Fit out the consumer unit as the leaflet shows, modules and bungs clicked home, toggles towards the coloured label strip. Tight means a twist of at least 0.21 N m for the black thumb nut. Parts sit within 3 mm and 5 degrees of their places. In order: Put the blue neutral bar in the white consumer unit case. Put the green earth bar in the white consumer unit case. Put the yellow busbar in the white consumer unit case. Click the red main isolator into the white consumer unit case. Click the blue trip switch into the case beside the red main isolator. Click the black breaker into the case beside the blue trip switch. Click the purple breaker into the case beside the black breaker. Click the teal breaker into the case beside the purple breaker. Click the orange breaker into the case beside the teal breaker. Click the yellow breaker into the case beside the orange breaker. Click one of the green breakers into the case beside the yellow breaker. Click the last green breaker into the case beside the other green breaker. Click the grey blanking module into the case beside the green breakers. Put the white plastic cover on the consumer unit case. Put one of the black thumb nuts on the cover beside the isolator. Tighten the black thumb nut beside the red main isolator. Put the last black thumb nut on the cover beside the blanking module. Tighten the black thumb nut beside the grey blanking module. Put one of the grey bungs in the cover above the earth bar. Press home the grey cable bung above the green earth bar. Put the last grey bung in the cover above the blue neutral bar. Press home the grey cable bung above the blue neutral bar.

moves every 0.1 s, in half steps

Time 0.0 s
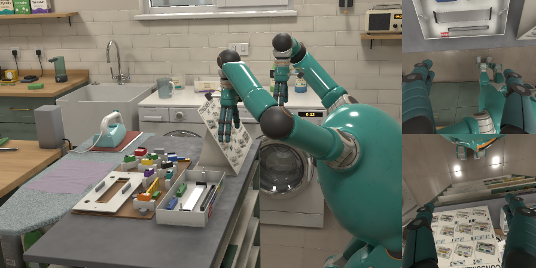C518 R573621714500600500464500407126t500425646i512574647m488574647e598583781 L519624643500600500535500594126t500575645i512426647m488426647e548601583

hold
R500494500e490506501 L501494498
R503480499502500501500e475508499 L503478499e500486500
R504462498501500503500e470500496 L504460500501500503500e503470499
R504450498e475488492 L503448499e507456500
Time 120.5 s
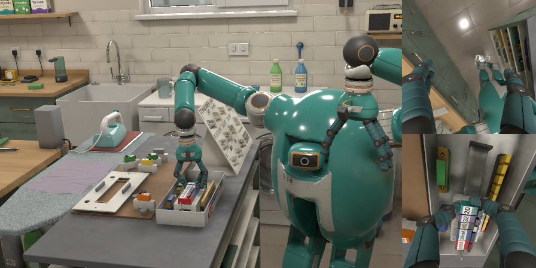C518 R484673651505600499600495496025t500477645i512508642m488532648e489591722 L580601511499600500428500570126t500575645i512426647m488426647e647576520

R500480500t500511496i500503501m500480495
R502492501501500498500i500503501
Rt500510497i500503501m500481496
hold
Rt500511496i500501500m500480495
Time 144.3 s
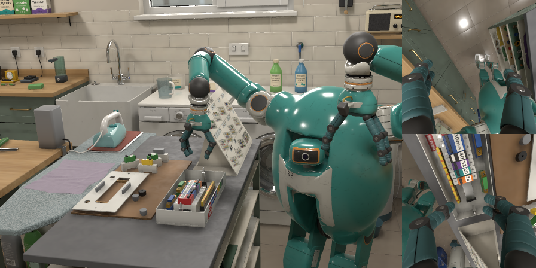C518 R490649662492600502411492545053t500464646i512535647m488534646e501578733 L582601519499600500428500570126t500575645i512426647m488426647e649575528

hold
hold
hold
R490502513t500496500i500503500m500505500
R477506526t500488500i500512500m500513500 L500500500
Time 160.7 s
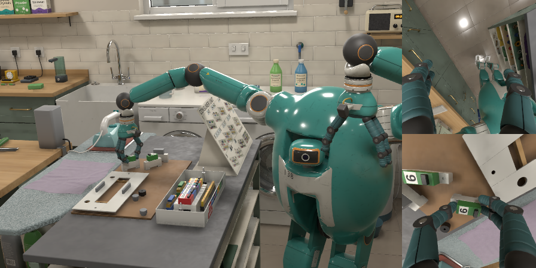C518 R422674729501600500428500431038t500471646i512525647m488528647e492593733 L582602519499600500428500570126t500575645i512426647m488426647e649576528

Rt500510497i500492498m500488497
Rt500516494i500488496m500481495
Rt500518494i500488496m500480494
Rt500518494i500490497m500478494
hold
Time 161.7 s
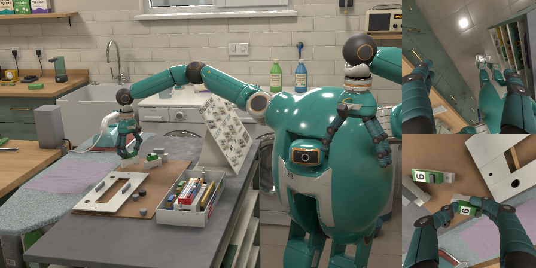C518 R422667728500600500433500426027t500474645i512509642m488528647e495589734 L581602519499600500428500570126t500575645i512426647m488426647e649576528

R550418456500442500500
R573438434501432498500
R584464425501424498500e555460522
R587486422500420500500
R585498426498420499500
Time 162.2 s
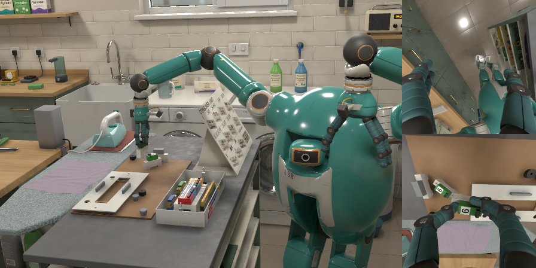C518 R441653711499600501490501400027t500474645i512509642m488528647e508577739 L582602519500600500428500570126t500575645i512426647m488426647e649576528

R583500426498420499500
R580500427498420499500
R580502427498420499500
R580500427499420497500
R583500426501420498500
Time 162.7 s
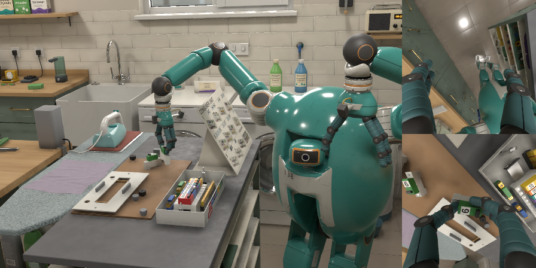C518 R460653693500600500555500416027t500474645i512509642m488528647e515575741 L582602519499600500428500570126t500575645i512426647m488426647e649576528

R586500424500422500500
R589504421498422499500
R585518423499426497500
R578536430499434497500
R556556450498450499500
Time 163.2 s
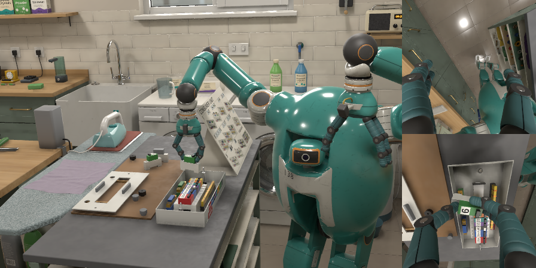C518 R485657671500600501598500479027t500474645i512509642m488528647e507579739 L582602519499600500428500570126t500575645i512426647m488426647e649576528

R531564472498464499500
R513552489498480499500
R505532496
R501514498
R500504500
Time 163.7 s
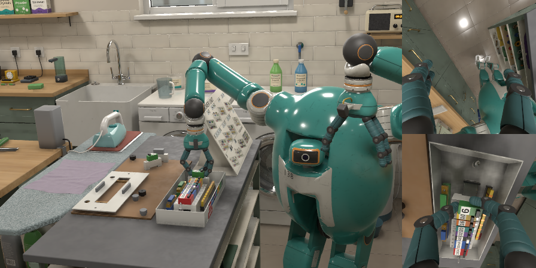C518 R490668667500600500600500496027t500474645i512509642m488528647e500583736 L582602519499600500428500570126t500575645i512426647m488426647e649576528

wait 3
Rt500516495m500475492
hold
hold
R498502499
R497504493501500498500
R496506491500498496500
R496506491500498496500
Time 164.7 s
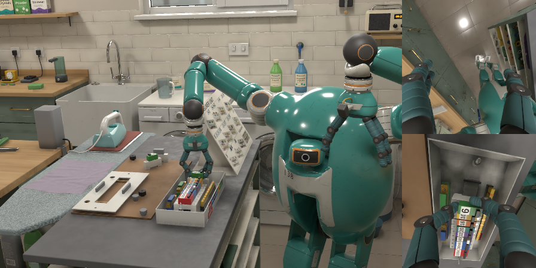C518 R489669666501600500600499496027t500474645i512509642m488528647e498584735 L582602519499600500428500570126t500575645i512426647m488426647e649576528

R497506493500500496500
R497506493
R498508496
R498508499
R500508500
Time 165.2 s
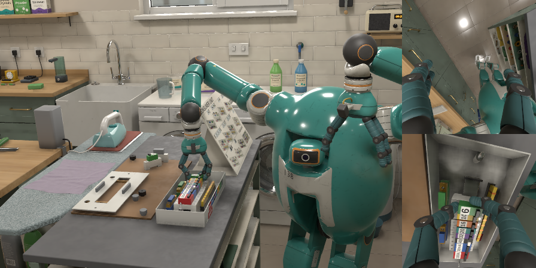C518 R488671664504600500600496497027t500474645i512509642m488528647e496586733 L582602519499600500428500570126t500575645i512426647m488426647e649576528

R500510500
R500512500
R500512500
R499514502502500501500
R499518502501500503500
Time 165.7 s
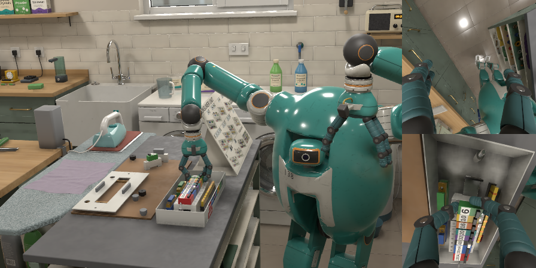C518 R488673664503600500600497497027t500475645i512509642m488528647e495587733 L582602519499600500428500570126t500575645i512426647m488426647e649576528

R501520503501500503500
R501520503501500503500
R500520500501500503500t500518494m500478495
R500524500
R500528500
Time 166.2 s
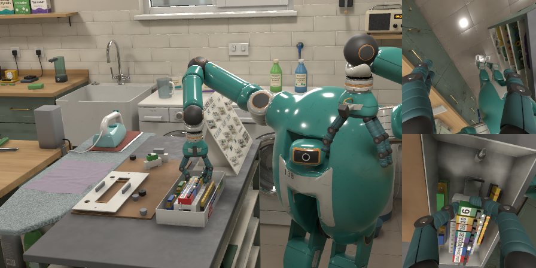C518 R488674664500600500600500497026t500475644i512509642m488529646e495587733 L582602519499600500428500570126t500575645i512426647m488426647e649576528

R497500501500500500500 L496500500
R500500500
hold
hold
hold
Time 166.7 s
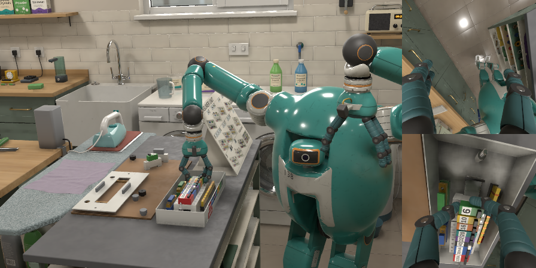C518 R488674664501600500600499497026t500477644i512509642m488530647e496587733 L581602519499600500428500570126t500575645i512426647m488426647e649576528

R500504500502500501500
hold
R503500499
R503496499501500498500
R500492500500500496500
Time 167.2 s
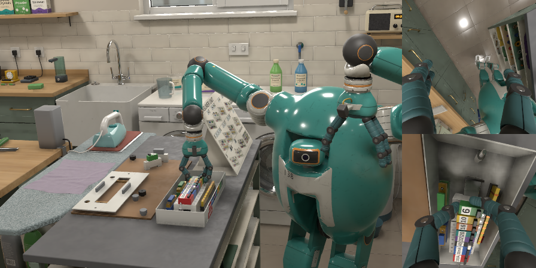C518 R488673664501600500600499496026t500476645i512509642m488530647e496587733 L581602519499600500428500570126t500575645i512426647m488426647e649576528

R500488500500498496500
R500488500
R501490498500500500500t500515494i500501500m500477493
hold
Rt500513495i500502501m500478493
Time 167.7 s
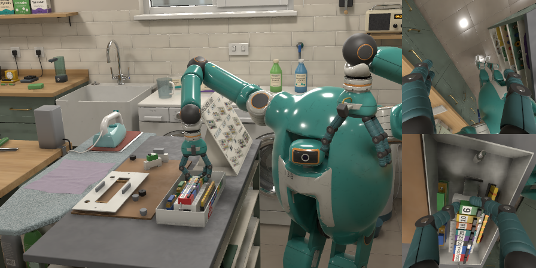C518 R488673664504600501600496497026t500476645i512509642m488530648e496587733 L581602519499600500428500570126t500575645i512426647m488426647e649576528

R500498500t500512496i500503501m500479494
hold
R502498501
hold
hold
R500500500
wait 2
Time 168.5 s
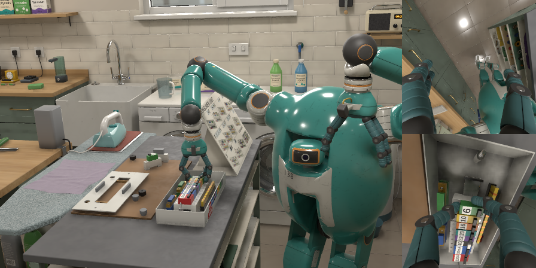C518 R488673664504600500600496497028t500476645i512512643m488530648e495587733 L582602519499600500428500570126t500575645i512426647m488426647e649576528

hold
R500496500t500508497m500486496
R500492500t500502499m500497499
R500490500t500499500i500501500m500501500
Rt500498500i500503500m500502500
Rt500497500i500504500m500503500
R500498500t500495500i500508501m500504499
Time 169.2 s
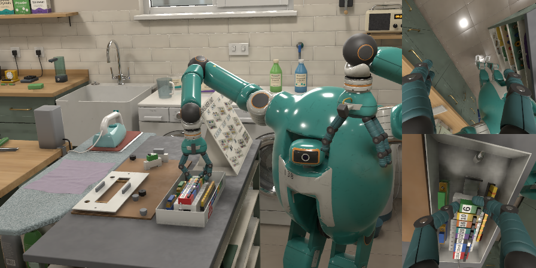C518 R488671664504600500600496497033t500474645i512514643m488533648e496587733 L582602519499600500428500570126t500575645i512426647m488426647e649576528

R500488500t500491501i500517503m500506499
R500472500i500517503m500502499
R500446500t500495500i500513502m500499499
R500424500i500507501
R502422501
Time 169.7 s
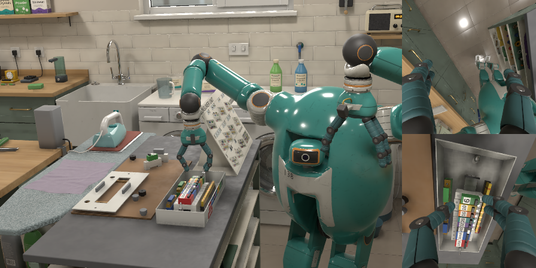C518 R488663664504600500600496497051t500465646i512531646m488536647e500583735 L581602519499600500428500570126t500575645i512426647m488426647e649576528

R502434501i500502500
R500454500m500499500
R500472500i500501500
R500486500
hold
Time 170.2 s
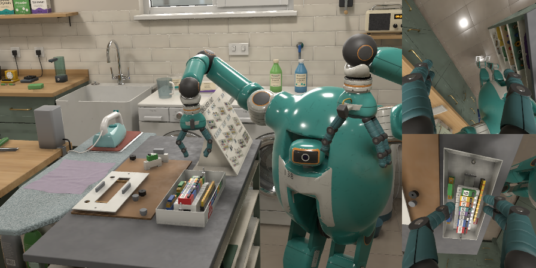C518 R489649664504600500600496497052t500465645i512534646m488535647e502581737 L581602519499600500428500570126t500575645i512426647m488426647e649576528

hold
hold
B497498500
B488493499
B481489498
B482490497
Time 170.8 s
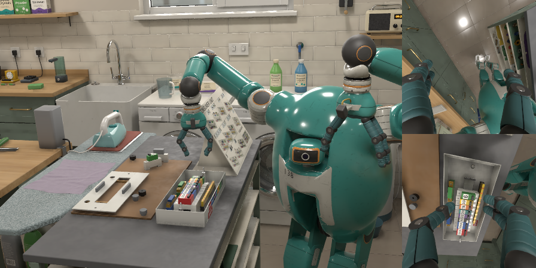C518 R490649669504600501600496496052t500465645i512534646m488535647e504582742 L582602523500600500428500570126t500575645i512426647m488426647e650576532

hold
hold
hold
L498504492
hold
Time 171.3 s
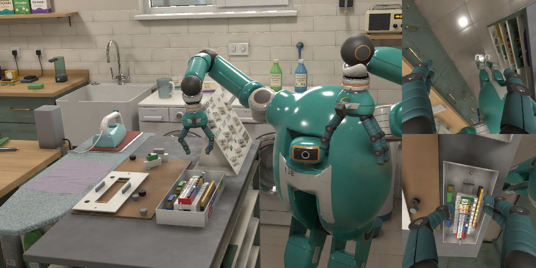C518 R490649671504600501600496496052t500465645i512534646m488535647e505582744 L582603525500600500429500570126t500575645i512426647m488426647e650576534

hold
hold
hold
hold
hold
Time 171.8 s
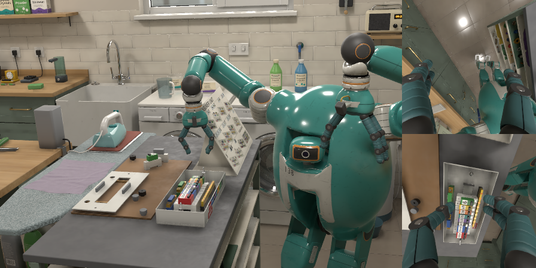C518 R490649672504600500600496496052t500465645i512534646m488535647e505581744 L583602525499600500429500570126t500575645i512426647m488426647e650576534

R488502512500508500500t500494500i500506500m500505499
R475506522500518500500t500485500i500515500m500514499
R455510538502538501500t500484500i500516500m500515500
R438512551502558501500
R432514557502570501500t500495500
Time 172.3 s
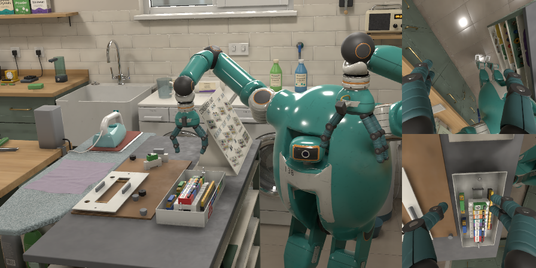C518 R481651680504600500595496469081t500450645i512548647m488548647e510578747 L583602526499600500429500570126t500575645i512426647m488426647e650576535

R432514557503576502500
R436512555503580502500
R442512553503580502500
R446512554503578502500
R449512556502578501500
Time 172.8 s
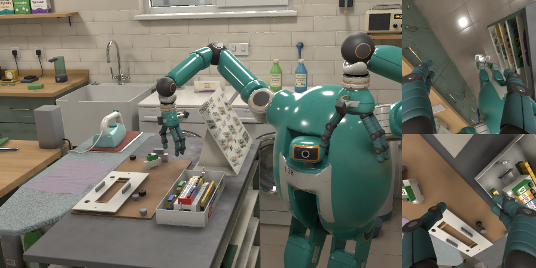C518 R466654693503600500556499417085t500449645i512550646m488550647e513575747 L583602526499600500429500570126t500575645i512426647m488426647e650576535

R451514557501578503500
R455514562502578501500
R458514565502580501500
R460514569502580501500
R463516576502578501500
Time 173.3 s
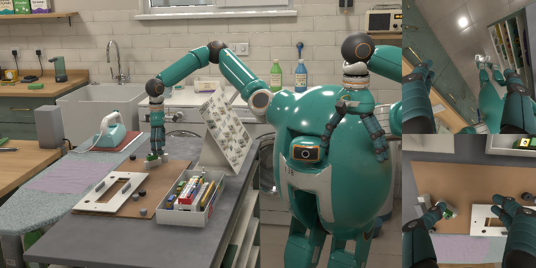C518 R454658710502600500485500401085t500449645i512550646m488550647e514573746 L583602526499600500429500570126t500575645i512426647m488426647e650576535

R463518580502572501500
R466520578501562503500
R472522565501548503500
R482522541502526501500
R491520518502510501500
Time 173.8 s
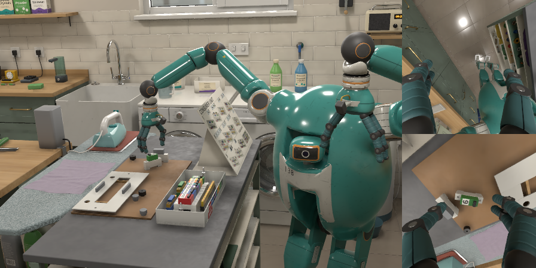C518 R445664730500600500434500425085t500449645i512550646m488550647e512575745 L583602526499600500429500570126t500575645i512426647m488426647e650576535

R499514506
hold
hold
hold
hold
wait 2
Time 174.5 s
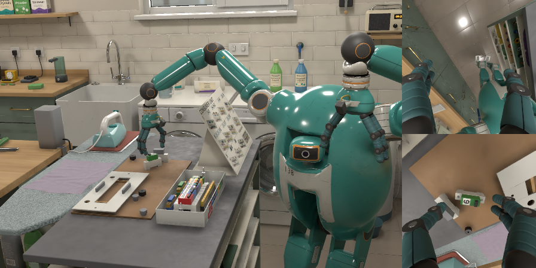C518 R445665731500600500433500426085t500449645i512550646m488550647e511575745 L583602526499600500429500570126t500575645i512426647m488426647e650576535

R498512496t500511500i500491500m500492500
R496526495t500515500i500487500m500489500
R496532495499498497500t500513500m500488500
R498530496t500506500i500488500m500488500
R499526497500500500500t500508500i500488500m500488500
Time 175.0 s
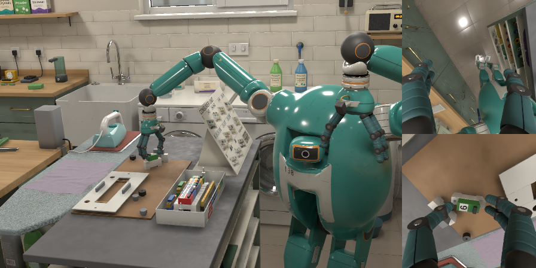C518 R444672730501600500434500425057t500462646i512536646m488536647e508578745 L583602526499600500429500570126t500575645i512426647m488426647e650576535

R500520500t500511500i500488500m500488500
Rt500512500i500488500m500488500
R500504500t500505500i500499500m500499500
Rt500504498i500498499m500496498
Rt500511496i500494498m500490497
R500500500t500517494i500487496m500484495
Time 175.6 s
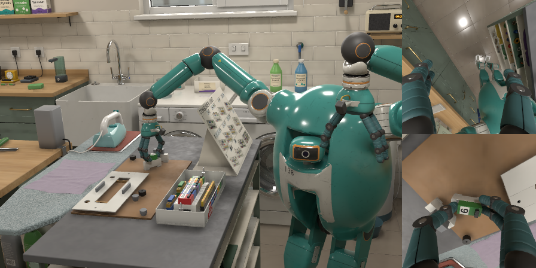C518 R444674730501600500433500425037t500472645i512525646m488528646e507579745 L583602526499600500429500570126t500575645i512426647m488426647e650576535

hold
Rt500517495i500490498m500481495
R500498500m500479495
R500486500500498500500
R501470498500494500500i500498500m500477494
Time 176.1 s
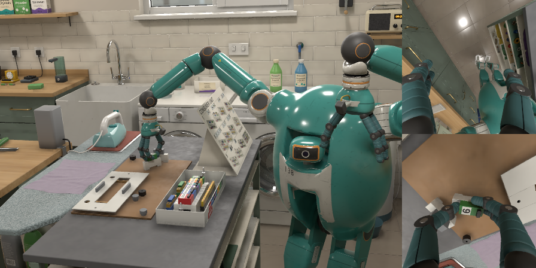C518 R444673730501600500434500425028t500476644i512511643m488530647e508578745 L583602526499600500429500570126t500575645i512426647m488426647e650576535

R506444487500478500500
R512424472500458500500t500515496i500499500m500475493
R524428449499442502500
R536448426499430502500
R541474417500426500500
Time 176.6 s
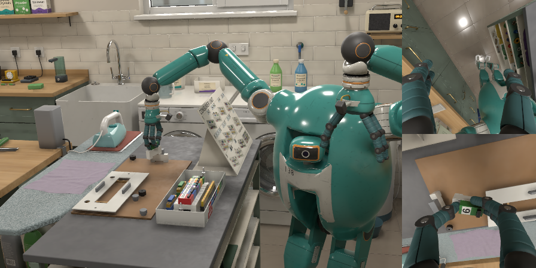C518 R449657719500600500470500405027t500476645i512510643m488530647e514573746 L583602526499600500429500570126t500575645i512426647m488426647e650576535

R541490417500426500500
R544498421500426500500
R548500426500424500500 L500500500
R553500432498424499500
R556500436498426499500
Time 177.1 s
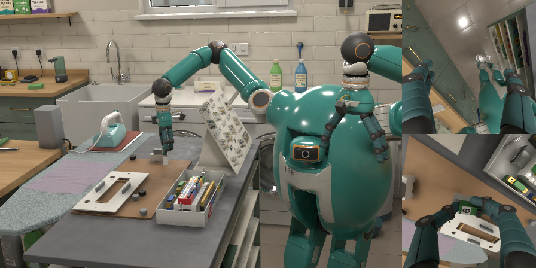C518 R462656699500600500539500408027t500476645i512510643m488530647e514574747 L583602526499600500429500570126t500575645i512426647m488426647e650576535

R561500439500426500500
R564500441500426500500
R569500441498426499500
R574502440498426499500
R575512438500430500500
